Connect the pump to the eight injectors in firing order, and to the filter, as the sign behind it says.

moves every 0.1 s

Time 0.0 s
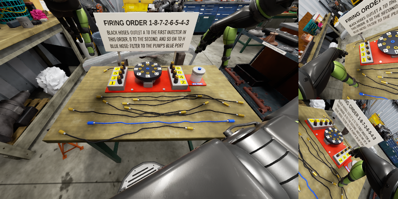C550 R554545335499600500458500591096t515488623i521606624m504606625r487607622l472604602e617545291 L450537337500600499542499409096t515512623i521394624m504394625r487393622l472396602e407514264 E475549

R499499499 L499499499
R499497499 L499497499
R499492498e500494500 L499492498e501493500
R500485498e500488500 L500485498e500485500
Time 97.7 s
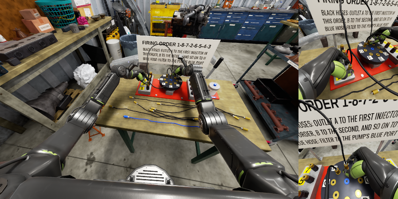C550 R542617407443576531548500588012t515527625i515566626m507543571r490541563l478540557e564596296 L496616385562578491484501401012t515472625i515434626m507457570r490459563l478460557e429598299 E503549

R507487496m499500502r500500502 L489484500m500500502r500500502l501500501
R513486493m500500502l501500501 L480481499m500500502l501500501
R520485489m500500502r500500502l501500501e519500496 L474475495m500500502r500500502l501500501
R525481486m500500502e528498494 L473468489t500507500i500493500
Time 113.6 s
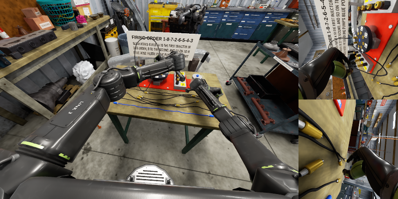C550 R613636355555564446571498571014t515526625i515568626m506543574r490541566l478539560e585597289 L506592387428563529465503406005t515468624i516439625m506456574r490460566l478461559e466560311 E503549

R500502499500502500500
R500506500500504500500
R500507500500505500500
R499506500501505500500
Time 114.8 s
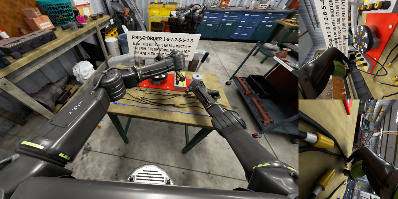C550 R614643356551563442577498564014t514526624i515568626m506543574r490541566l478539560e578595293 L506592387428563529465503406005t515468624i516439625m506456574r490460566l478461559e466560311 E503549

hold
Rt501505500i500494500
hold
Rt502506500i501493500
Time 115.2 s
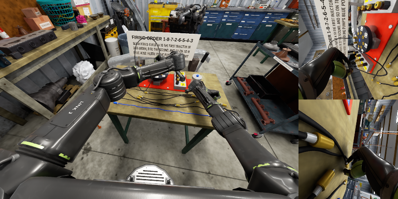C550 R614643356551564442577498564009t513529625i515564626m506543574r490541566l478539560e578595293 L506592387428563529465503406005t515468624i516439625m506456574r490460566l478461559e466560311 E503549

Rt502505500i501492500
Rt501505500i501492499
Rt501505500i501491499
Rt501505500i501491499
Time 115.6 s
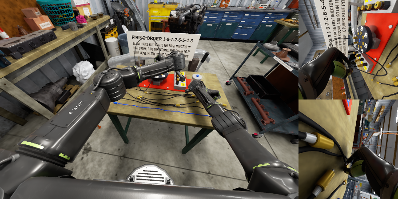C550 R614643356551563442576498564003t514533625i515560627m506543574r490541566l478539560e578595293 L506592387428563529465503406005t515468624i516439625m506456574r490460566l478461559e466560311 E503549

Rt501504499i501493498
R499500497500500500500t502508497i502489496m500500498r500500498l501500498
Rt503513495i503485494m500500497r500500497
Rt502514495l501501497
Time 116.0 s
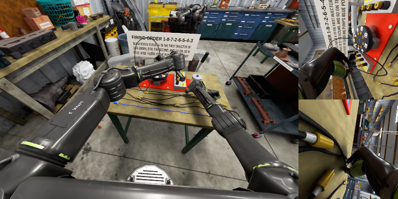C550 R614643356551563442576497564002t514534624i516558626m506544572r490541564l479539558e578595293 L506592387428563529465503406005t515468624i516439625m506456574r490460566l478461559e466560311 E503549

Ri503485495m500500497r500500497
Rm500500497r500500497l501500497
Rm500500497l500500498
Ri502484494m500500497r500500497l500500498
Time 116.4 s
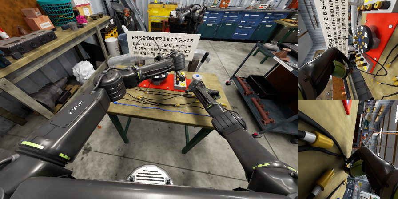C550 R614643356551563442576497564001t515535624i517558626m506544569r490540561l479540555e578595293 L506592387428563529465503406005t515468624i516439625m506456574r490460566l478461559e466560311 E503549

Rm500500497l500500498
Rt502518494i503479492m500500497r500501497l500501498 Lt500506500i499494500
R499499498t504527489i506471486m500500497l500501498
R499495498t504529487i506469484m500500497r500501498 L500500497
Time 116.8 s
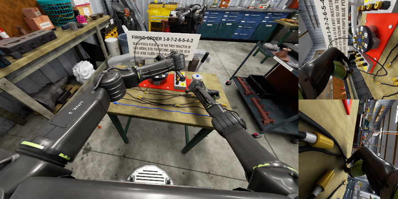C550 R614643356551563442576498564001t514535624i516557626m506544565r490541558l479541552e578595293 L506592387428563529465503406012t515473624i515434625m506456574r490460566l478461559e466560311 E503549

R498487498500498500500t504530487r500501498l500501499 L503504493500499500500
R498479498500495500500t504525490i505474488m500501498l500501499 L506509488500498500500
R499472497500492500500t503517494i503482493m500501498l500501499 L510514483500497500500
R502470497500490500500t502514496i502485495r499501499 L511518480500497500500
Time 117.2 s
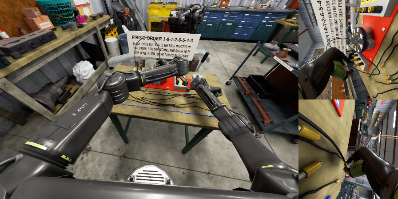C550 R614634356556564447570498571002t514534624i517557626m506545563r490542556l478542551e584596289 L510598381427563526468503405014t515474624i515433625m506456574r490460566l478461559e468562310 E503549

R505471496500488500500 L512519480500497499500
R508474494500486500500i502484494 L509519482500497499500
R512478493500485500500 L507518485500497500500
R515483492500485500500 L505517488500497500500
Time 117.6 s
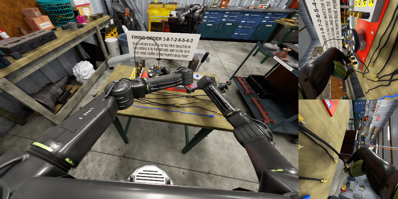C550 R619624354565564460554498584002t514533625i516557626m506545562r490543556l478542551e596597282 L514606375426564523473503404014t515474624i515433625m506456574r490460566l478461559e472567308 E503549

R517486491500486500500t503516495 L503518490500497500500
R519490490500486500500 L502519491500497500500
R522494489500485500500 L501521492500497500500
R525498489500485499500e529491469 L499523492500498500500
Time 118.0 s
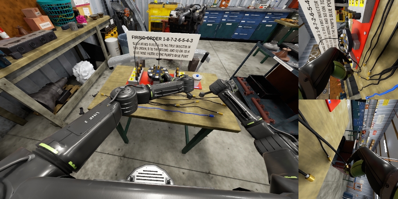C550 R629621351573564475534498594002t515533625i516557626m506545562r490543556l478542551e608595270 L516615371425563520477503403014t515474624i515433625m506456574r490460566l478461559e476572305 E503549

R529506488500487499500e528489468 L498529493500497500500
R530513487500489500500 L496532494500497500500
R528517488500492501500 L496530495500497500500
R523516491500494500500 L495524497
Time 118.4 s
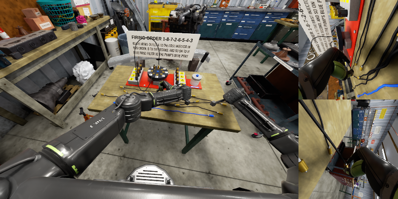C550 R641627347576564486519498598002t515533625i516557626m506545562r490543556l478542551e619591257 L514628369424563516481503402014t515474624i515433625m506456574r490460566l478461559e479579302 E503549

R516513493 L496518497500498499500
R511510495500498500500 L496513498
R508507496 L497509498
R505505497 L498505498500500500500
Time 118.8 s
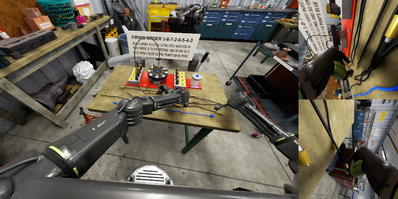C550 R646632346576564488517498599002t515533625i516557626m506545562r490543556l478542551e621590253 L514634369425564515483503402014t515474624i515433625m506456574r490460566l478461559e481582300 E503549

R502501498 L498502498
hold
hold
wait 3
R499499500
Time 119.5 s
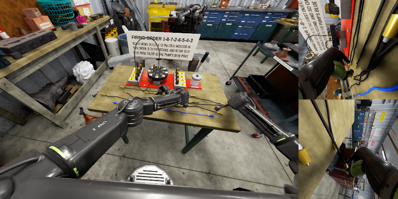C550 R647632346576564488517498599002t515533625i516557626m506545562r490543556l478542551e621590253 L513635369424564515483503402014t515474624i515433625m506456574r490460566l478461559e481582300 E503549

hold
hold
L494501500500499500500
R499498499t501513496i502488496 L489504502
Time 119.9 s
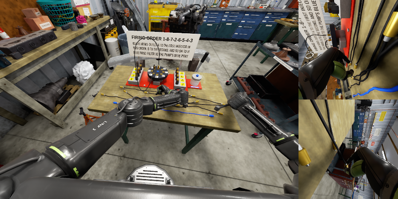C550 R647633346576564488517498599002t515533625i516557626m506545562r490543556l478542551e620590253 L513635369424564515483503401014t515474624i515433625m506456574r490460566l478461559e481583300 E503549

Rt502512496i502490496 L487507503500498500500
Rt501511497i501491497 L488508503500498500500
Rm500500501 L491508501500498500500
Rt501509497i501491497 L492508500
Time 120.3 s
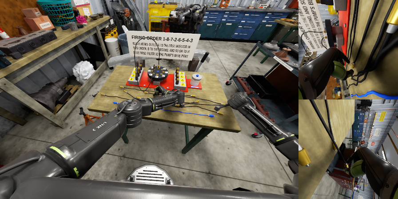C550 R647632346576564488517498599002t514534625i516558626m506545563r490543556l478542551e621590253 L508639370424563512486502401014t515474624i515433625m506456574r490460566l478461559e480584299 E503549

Rr500500501 L496506499
R499498499t501508498m500500501l501499501 L497505499
Ri501492498m500500502 L498504499
Rr500500501 L498503499
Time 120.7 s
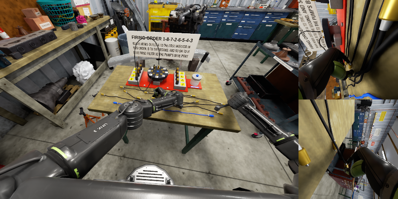C550 R647632346576564488517498599003t514534625i516558626m506545564r490542557l479541552e621590253 L507642371424563512486502401014t514474624i515433625m506456574r490460566l478461559e481586298 E503549

Rl500500501
hold
Rr500500501 Lt502500500
Rm500499501 Lt502495500i501504500
hold
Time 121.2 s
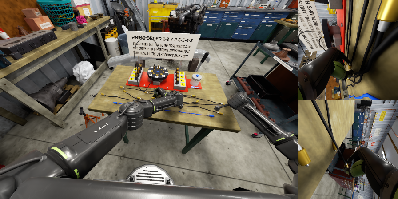C550 R647632346576564488517498599002t514534625i516558626m506544565r490542558l478541553e621590253 L508642371424563512486502401012t514473624i515435625m506456574r490460566l478461559e481586298 E503549

Li500504500
Lt501496500i500505500
Lt501496500i500505500
Li500505500
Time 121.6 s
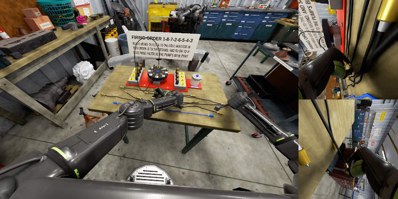C550 R647632346576564488517498599002t514534625i516558626m506544566r490542558l478541553e621590253 L508642371424563512486502401006t514468624i515439626m506456574r490460566l478461559e481586298 E503549

Lt501496500i501506500
Lt501496500i501506500
Lt501500500i501504499
Lt501496498i501507497
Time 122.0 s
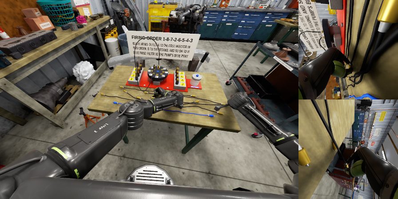C550 R647632346576564488517498599002t514534625i516558626m506544566r490542558l478541553e620590253 L508642371424563512486503401004t514467625i516441626m506456574r490460566l478461559e481585298 E503549

Lt502491497i502512496m500500497r500500497l501499498
Lt502487496i502514495
Lm500500497r500500497l501499497
Lm500500497r500500497l501500497
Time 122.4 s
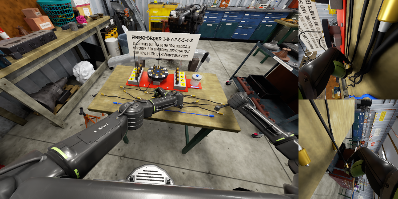C550 R647632346576564488517498599002t514534625i516558627m506544566r490542558l478541553e621590253 L508642371424563512486503401002t514466624i516442626m506456571r490460563l479460557e481586298 E503549

Lm500500497r500500497
Lm500500497r500500497l500500498
Lm500500497r500500497l500500498
R499497499t501511497i502488496 L498499498t503480493i504520492m500500497l500500498
R499496499t502515495i503484494m500501499r500500499 L498498498t504472488i506528486m500500497r500499498l500499498
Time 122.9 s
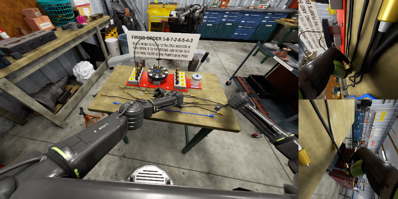C550 R647632346576564488517498599002t514534625i516558626m506544566r490542558l478541553e621590253 L508642371424563512486503401002t515466624i516442626m507456567r490460559l479460554e481585298 E503549

R499493499m500501498r500500498l500500499 L498494498i505529486m500500497
R499490500t502516495i503484494r500501498 L500491499500500499500t504473488i503530485m500500497r499499498l500499499e499493503
R499487500501500502500m500500498 L498486501501499497500t504479492i504522490m500499498r499499498l500499499
R499486500501502505500 L497485501503498494500t503488496i502514495m500499498l500499498
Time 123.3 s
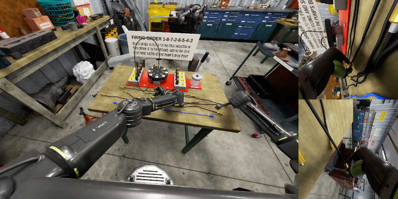C550 R647630346576564489517498599002t514534625i517557626m506545564r490543557l478541552e621589253 L508640371424564513486503401001t514465624i517443626m507456564r490459557l479459552e479584300 E503549

R498486500500504508500 L495485502505496492500r500499499
R497485502500505510500 L494484503506494490500r500498499
R497484503501508511500 L494483504507492488500
R496483504500511512500 L495482505507491488500
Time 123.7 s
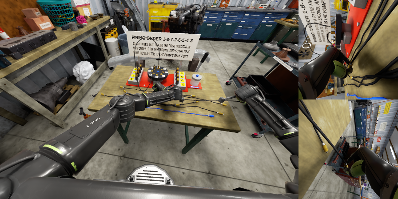C550 R646624347564575483525500597002t514534625i517557626m506545563r490543557l478541552e621587256 L506633373434574513496513401002t514466624i517442626m507455562r490457556l478458550e472582304 E503549

R494483505499512513500 L495482506506490488500
R493484506499511514500 L494482506505489487500
R492485506499511514500 L493482507505489487500
R492485505499510514500 L492482507505490487500e494490506
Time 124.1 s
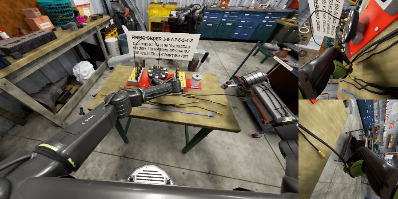C550 R643618349544586472541509591002t514534625i517557626m506545563r490543557l478541552e617586265 L505627376447584510515521403002t514466624i517442626m507455562r490457556l478458550e468579306 E503549

R490485506500508515500 L491483508505491487500e489487507
R488484506501506515500 L491482508506492486500e486485509
R486484506502504516500 L490482508507493485500e482488509
R486485506503502515500 L490481509507493485500e481490506
